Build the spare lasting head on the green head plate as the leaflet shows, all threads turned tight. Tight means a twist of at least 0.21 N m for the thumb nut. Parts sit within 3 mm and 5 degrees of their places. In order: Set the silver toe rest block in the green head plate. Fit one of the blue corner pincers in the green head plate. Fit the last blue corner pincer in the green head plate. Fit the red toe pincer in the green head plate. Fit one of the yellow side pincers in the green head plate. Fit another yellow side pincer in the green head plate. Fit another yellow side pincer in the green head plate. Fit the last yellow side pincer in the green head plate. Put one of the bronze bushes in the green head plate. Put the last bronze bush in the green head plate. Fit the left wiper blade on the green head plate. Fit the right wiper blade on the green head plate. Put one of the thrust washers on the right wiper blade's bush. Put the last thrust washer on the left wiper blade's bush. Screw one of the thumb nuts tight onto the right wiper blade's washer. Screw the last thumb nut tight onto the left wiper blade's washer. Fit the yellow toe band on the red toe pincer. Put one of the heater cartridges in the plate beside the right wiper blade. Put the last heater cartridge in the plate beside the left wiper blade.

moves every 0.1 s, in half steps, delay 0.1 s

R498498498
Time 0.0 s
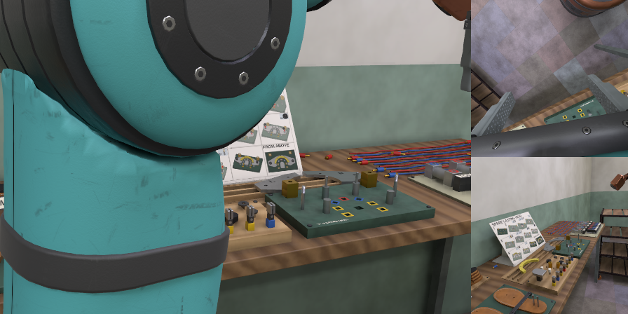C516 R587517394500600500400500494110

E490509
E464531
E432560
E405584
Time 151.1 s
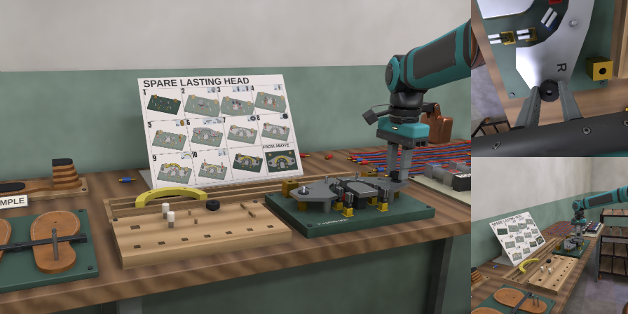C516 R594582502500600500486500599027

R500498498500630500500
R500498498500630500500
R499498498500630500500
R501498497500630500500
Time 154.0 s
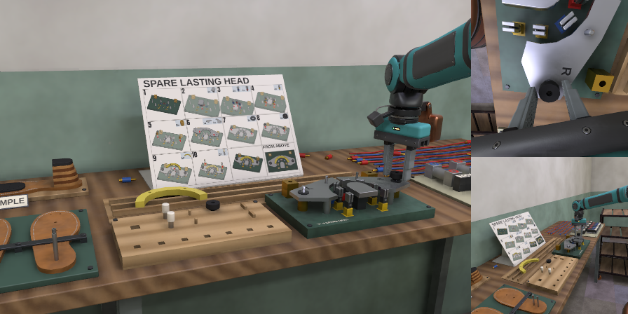C516 R594582502500600500421500561038

R501498497500372500500
R501498497500370500500
R502496498500370502500
R502496498500370502500
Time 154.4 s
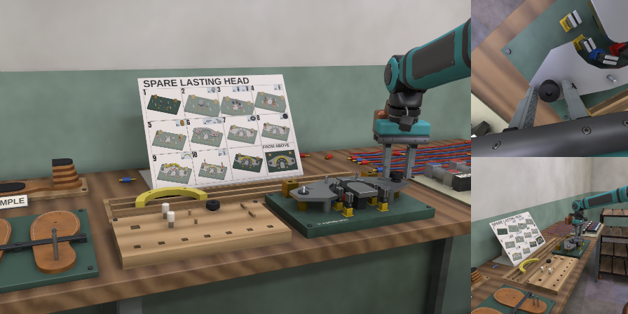C516 R594582502500600500402500483038

R501496498500370500500
R501498498500370500500
R501498498500370500500
R503498498500372503500
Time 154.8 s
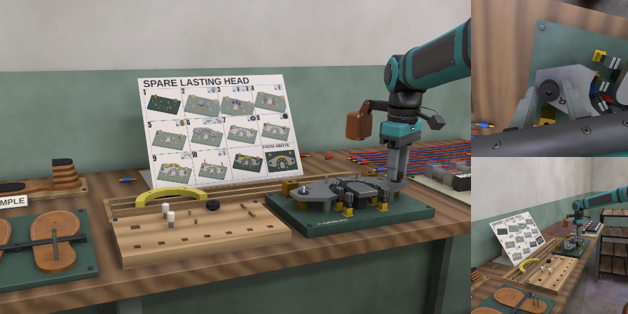C516 R594582502501600500456500410038

R501498497501372502500
R501496498500370500500
R502496498500370500500
R502498498498370500500
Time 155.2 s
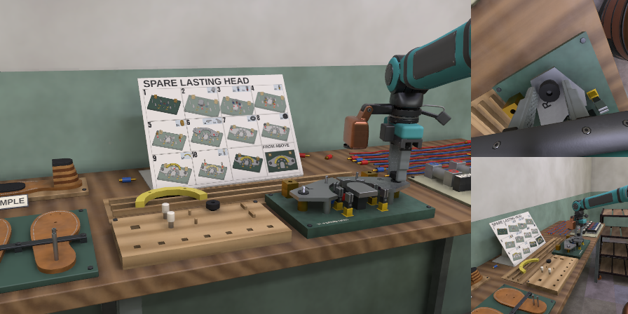C516 R594582502500600500527500404038

R501498498500378500500
R501498498500410500500
R500496497500448500500
R500498497500478500500
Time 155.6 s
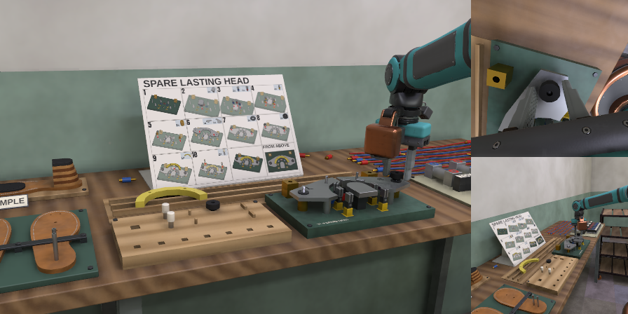C516 R594582502500600500582500443038

R501498497
R501498497500500500500
R503496498500502500462
hold
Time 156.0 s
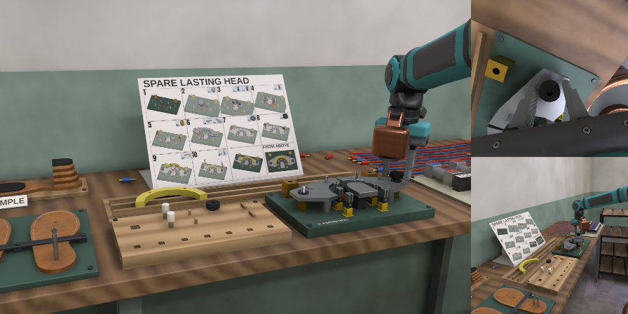C516 R594582502500600500585500448030

hold
hold
R501496497500508500500
R501496497500546500500
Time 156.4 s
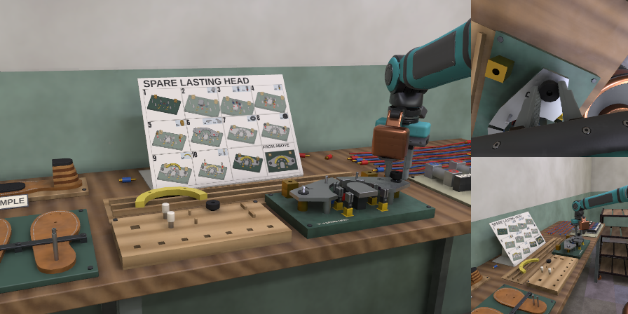C516 R594582502500600500585500447027

R501496497500590500500
R502498499500620500500
R501498499500628500500
R501496498500630500500
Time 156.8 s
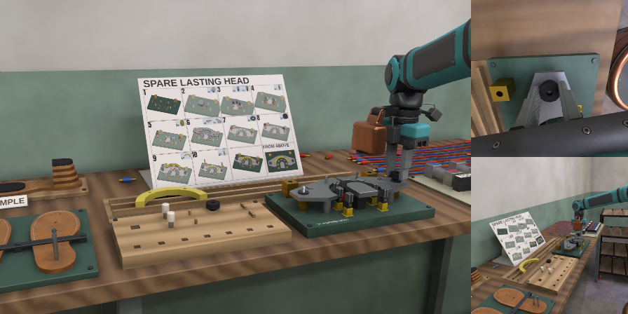C516 R594582502500600500524500403027

R501496498500630500500
R502496498500630500500
R502496498500630500500
R501496498500630500500
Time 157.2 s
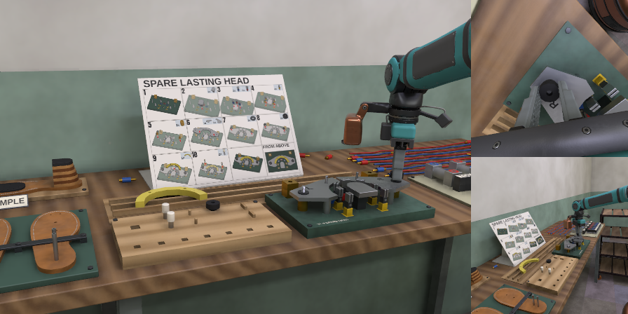C516 R594582502500600500444500417027

R501496497500628500500
R502496496500628500500
R502496497500630500500
R502496496500630500500
